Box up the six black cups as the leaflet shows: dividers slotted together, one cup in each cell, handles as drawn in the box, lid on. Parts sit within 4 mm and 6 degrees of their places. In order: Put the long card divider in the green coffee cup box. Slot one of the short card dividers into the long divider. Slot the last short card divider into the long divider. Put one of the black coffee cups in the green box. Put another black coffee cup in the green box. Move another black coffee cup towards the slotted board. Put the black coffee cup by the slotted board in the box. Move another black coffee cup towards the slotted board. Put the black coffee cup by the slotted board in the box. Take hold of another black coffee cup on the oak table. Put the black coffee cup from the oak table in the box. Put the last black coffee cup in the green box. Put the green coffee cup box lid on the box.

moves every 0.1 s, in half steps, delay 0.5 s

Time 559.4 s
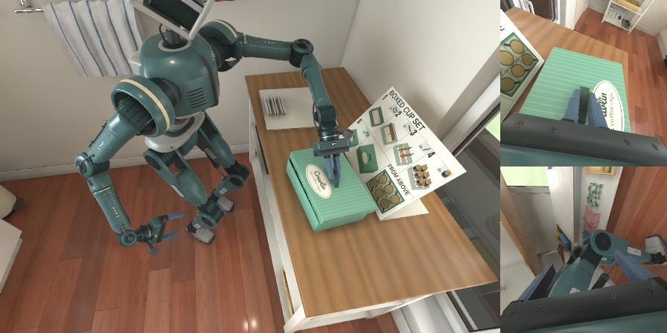C552 R425754372572550549463586466110e363671391 L575678379516566427404494473015e550624490

L498518501499500494500
L498512501
L499504498499500498500
L500500500
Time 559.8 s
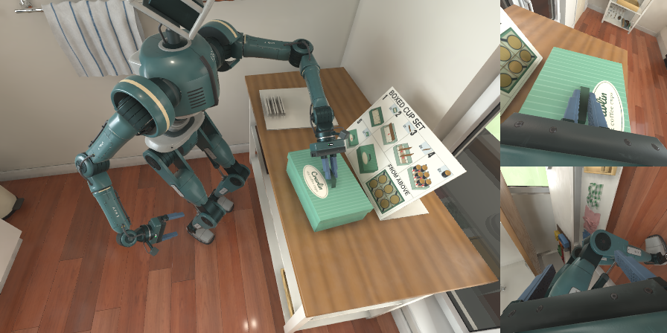C552 R425754372572550549463586466110e363671391 L573680380517565426404495473015e550625492

hold
L500500500
L500506500499500498500
L499512498498500496500
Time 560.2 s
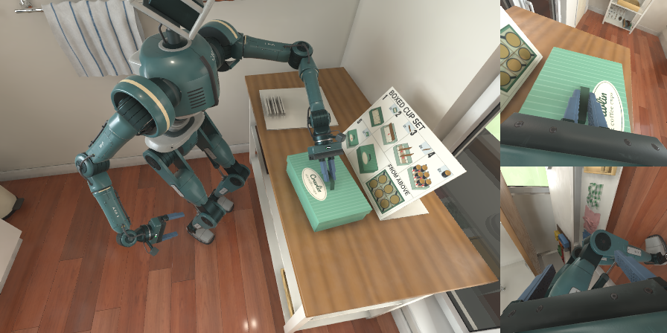C552 R425754372572550549463586466110e363671391 L573683380519565426404498473015e550627492

L499514498
L500514500
L500512500501500502500
hold
